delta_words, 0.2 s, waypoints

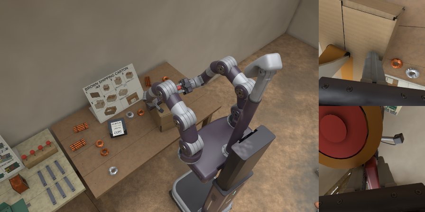R 70 1120 999, -90 1 -44, 37 55 -75, 26. L -24 1286 1008, 23 90 36, -83 38 -40, 0. Base. Camera 1494, -1 78 62, 100 1 0

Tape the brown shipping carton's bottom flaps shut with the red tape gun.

R right 17 down 10 near 35 tipaway 3 tipleft 1 close 12 L right 1 down 8 tipaway 0 B500500500
